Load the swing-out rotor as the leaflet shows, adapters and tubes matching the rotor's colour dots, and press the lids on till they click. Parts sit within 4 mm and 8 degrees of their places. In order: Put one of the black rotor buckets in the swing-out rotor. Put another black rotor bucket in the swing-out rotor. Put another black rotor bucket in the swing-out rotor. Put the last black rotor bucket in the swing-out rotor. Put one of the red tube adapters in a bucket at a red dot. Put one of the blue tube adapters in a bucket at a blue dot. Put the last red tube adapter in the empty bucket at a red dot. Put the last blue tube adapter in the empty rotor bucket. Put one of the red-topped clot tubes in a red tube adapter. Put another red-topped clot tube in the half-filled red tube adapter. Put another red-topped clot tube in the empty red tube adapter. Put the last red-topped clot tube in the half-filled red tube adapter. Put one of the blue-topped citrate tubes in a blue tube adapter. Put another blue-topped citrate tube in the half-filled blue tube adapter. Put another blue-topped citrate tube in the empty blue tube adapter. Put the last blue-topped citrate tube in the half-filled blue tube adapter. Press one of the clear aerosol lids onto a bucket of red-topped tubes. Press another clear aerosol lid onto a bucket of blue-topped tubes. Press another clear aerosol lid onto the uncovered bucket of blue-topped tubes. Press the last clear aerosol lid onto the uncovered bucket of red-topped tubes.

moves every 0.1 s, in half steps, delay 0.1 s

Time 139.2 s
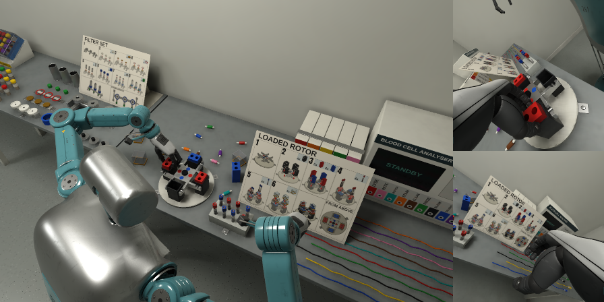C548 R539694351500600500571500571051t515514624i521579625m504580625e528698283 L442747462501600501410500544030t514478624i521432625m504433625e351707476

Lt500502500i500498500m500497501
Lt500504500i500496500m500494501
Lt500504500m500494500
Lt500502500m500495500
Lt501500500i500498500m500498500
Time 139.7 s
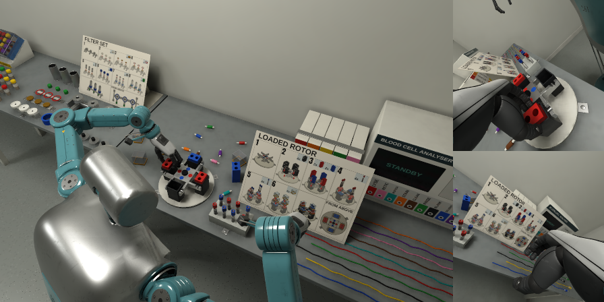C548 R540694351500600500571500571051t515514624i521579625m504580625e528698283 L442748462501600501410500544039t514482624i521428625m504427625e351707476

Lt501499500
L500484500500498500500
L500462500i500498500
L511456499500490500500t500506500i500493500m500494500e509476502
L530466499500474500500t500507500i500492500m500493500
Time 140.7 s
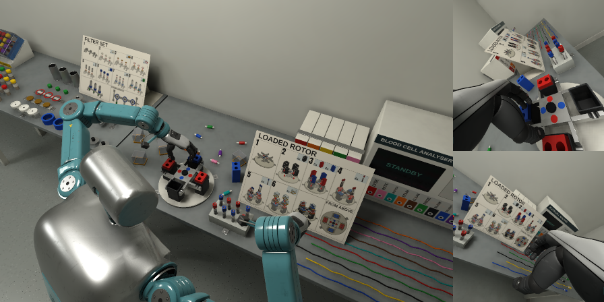C548 R539694351500600500571500571051t515514624i521579625m504580625e528698283 L458740462500600501400500497054t515488624i521419625m504419625e362699479

L579506500500428497500e602458499
L579504500500428497500
L579504500500428500500
L582506500500428500500
L582506500500430500500e625478461
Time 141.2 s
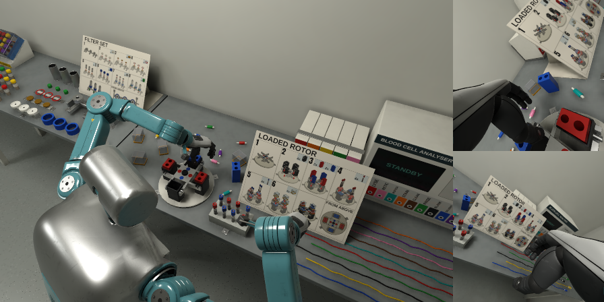C548 R539694351500600500571500571051t515514624i521579625m504580625e528698283 L479741462500600500422500437054t515488624i521419625m504419625e389690478

L581506499500430497500e621482450
L578506499500430497500
L578506499500430500500
L578506499500430500500
L569506500500438500500
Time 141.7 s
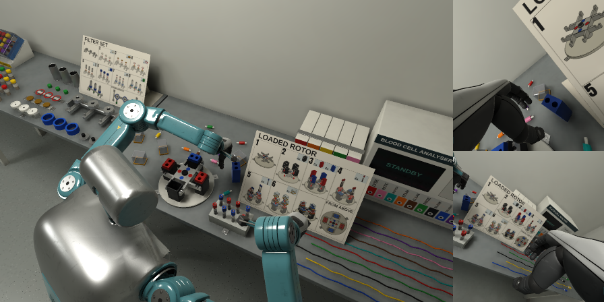C548 R540694351500600500571500571051t515514624i521579625m504580625e528698283 L502742461500600499481500402054t515488624i521419625m504419625e428688460

L554504499501452498500
L533502499501472498500
L513500501501488498500
hold
hold
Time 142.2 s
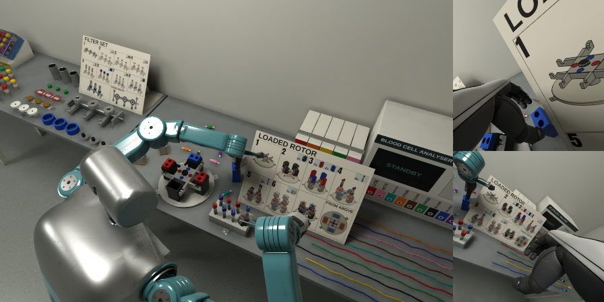C548 R539694351500600500571500571051t515514624i521579625m504580625e528698283 L510743461501600500506500400054t515488624i521419625m504419625e439692449

hold
hold
hold
hold
hold
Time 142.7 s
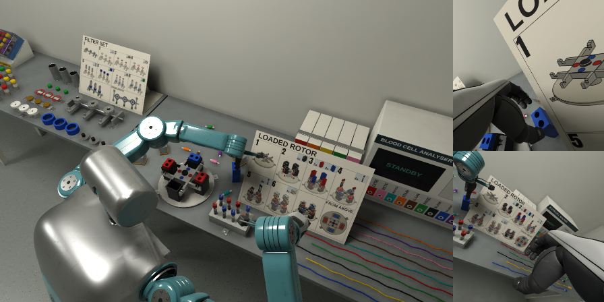C548 R540694351500600500571500571051t515514624i521579625m504580625e528698283 L510743461501600500505500400054t515488624i521419625m504419625e439692449

hold
hold
hold
hold
L499518502e501518508
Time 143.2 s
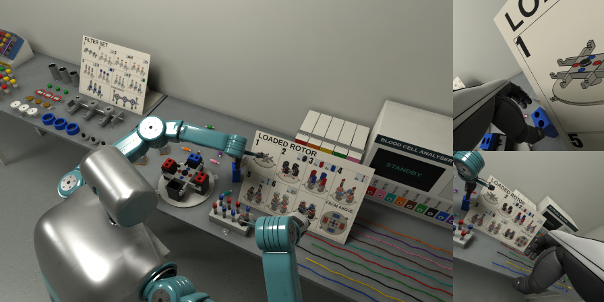C548 R540694351500600500571500571051t515514624i521579625m504580625e528698283 L510743461501600500505500400054t515488624i521419625m504419625e439692449

L496536502499500502500e500536516
L496544502e502542515
L499538502t500496500i500503500m500503500e504540511
L500526500t500494500i500505500m500505500
L500514500i500505500m500505500
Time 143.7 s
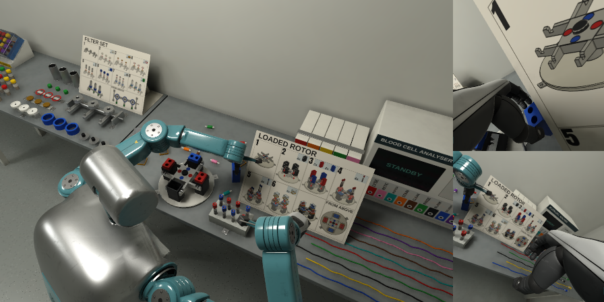C548 R540694351500600500571500571051t515514624i521579625m504580625e528698283 L509752462500600499505499400051t515486624i521420625m504420625e439700452

Lt500496500i500505500m500505500
Lt500496500i500505500m500505500
Li500505500m500505500
Li500502500m500501500
Lt501490498i500505499m501502499
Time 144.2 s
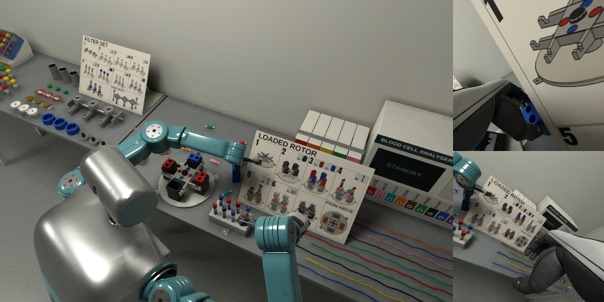C548 R540694351500600500571500571051t515514624i521579625m504580625e528698283 L509753462500600500505500400041t515483625i521426626m504426626e439701452

Lt501482496i500509498m501504498
Lt501481496i500511497m500506498
Lt501481496i499513497m500508498
hold
hold
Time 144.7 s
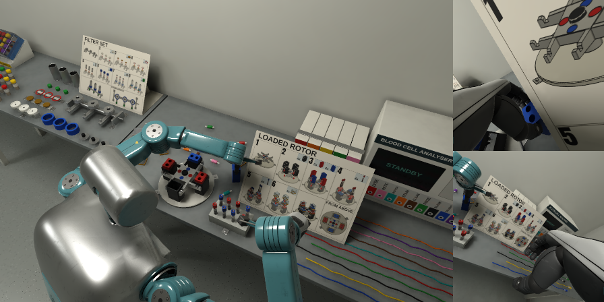C548 R540694351500600500571500571051t515514624i521579625m504580625e528698283 L509753462500600499505499400039t515480624i521426625m504426625e439701452

hold
L500472500
L500442500
L497412497500504500500
L490400496502510501500
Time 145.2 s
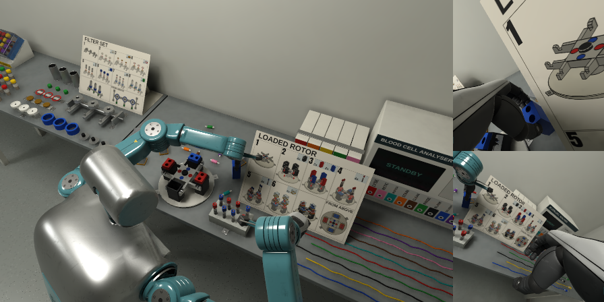C548 R540694351500600500571500571051t515514624i521579625m504580625e528698283 L509742461500600500504500400039t515480624i521426625m504426625e438696451

L477408493502522501500
L465430485500536500500e450454536
L449452479500552500500e426462557
L436466473500564500500e411474565
L430482471499570502500
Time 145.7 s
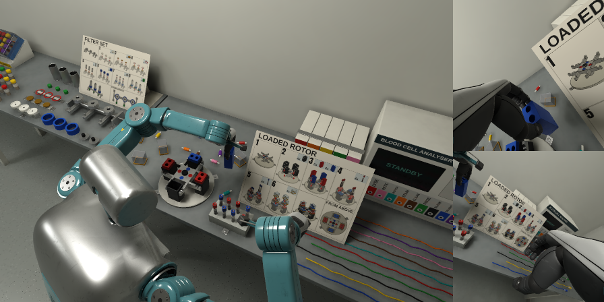C548 R539694350500600500571500571051t515514624i521579625m504580625e528698283 L498725457500600501467501406039t515480624i521426625m504426625e423686462

L427492471499572502500
L427498468499574502500
L427500468499574502500
L429500469499574502500e405524542
L429502469499574502500
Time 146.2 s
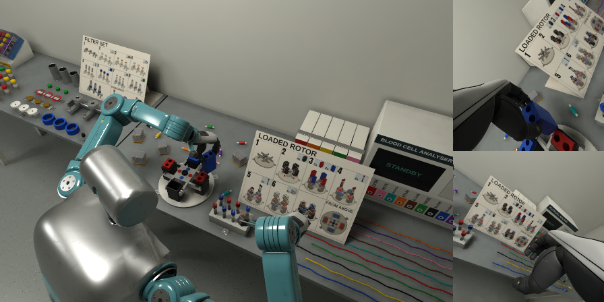C548 R540694351500600500571500571051t515514624i521579625m504580625e528698283 L479724449500600501416501446039t515480624i521426625m504426625e399690476

L429500469499574502500
L429500469499574502500
L429500469499574502500
L429500469499574502500
L432502472496572502500
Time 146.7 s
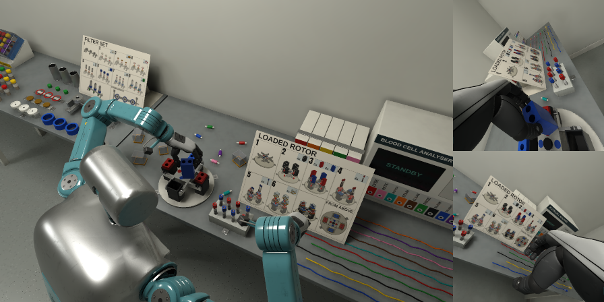C548 R540694351500600500571500571051t515514624i521579625m504580625e528698283 L460724441500600502401500510039t515480624i521426625m504426625e378699481

L437504474496564502500e455524500
L456516480499546502500
L475526489499528502500
L490522496499512502500
hold
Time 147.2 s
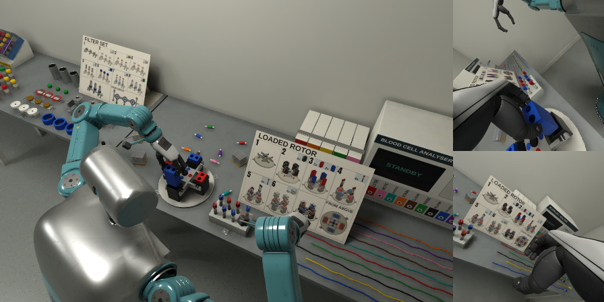C548 R540694351500600500571500571051t515514624i521579625m504580625e528698283 L450727437500600501411500545039t515480624i521426625m504426625e371704481

hold
hold
hold
hold
hold
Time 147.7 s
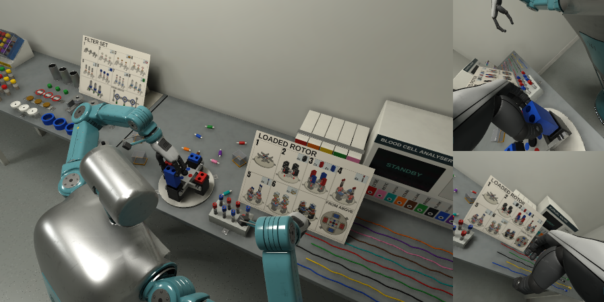C548 R540694351500600500571500571051t515514624i521579625m504580625e528698283 L450728437500600500411500545039t515480624i521426625m504426625e370705481

hold
hold
hold
hold
hold
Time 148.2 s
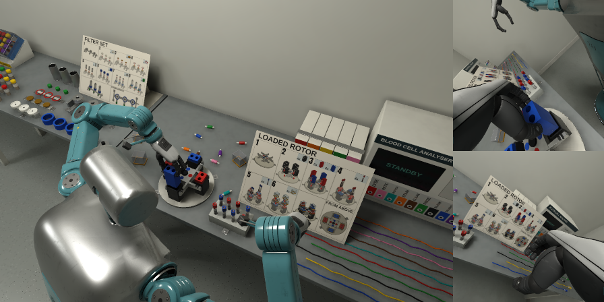C548 R540694351500600500571500571051t515514624i521579625m504580625e528698283 L450728437500600500411500545039t515480624i521426625m504426625e370705481

hold
hold
L501508498500502500500
L503516497500502497500
L501522498
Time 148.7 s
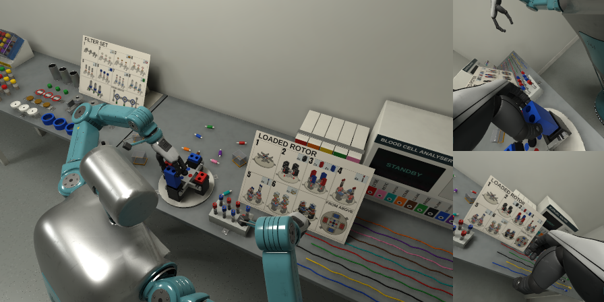C548 R540694351500600500571500571051t515514624i521579625m504580625e528698283 L450730437501600500411500546039t515480624i521426625m504426625e370706482

L500524500
L500534500
L500546500
L502556501
L502556501
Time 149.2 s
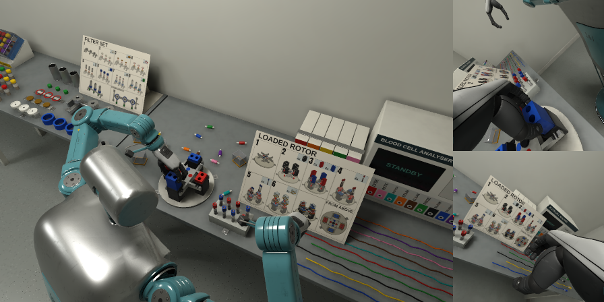C548 R540694351500600500571500571051t515514624i521579625m504580625e528698283 L450740437501600500411501546039t515480624i521426625m504426625e368711482

L500544500
L498530499t501486498i500509499m500505499
L500516500t500495500i500503500m500502500
L500508500t500501500i500499500m500499500
Lt500501500i500498500m500498500
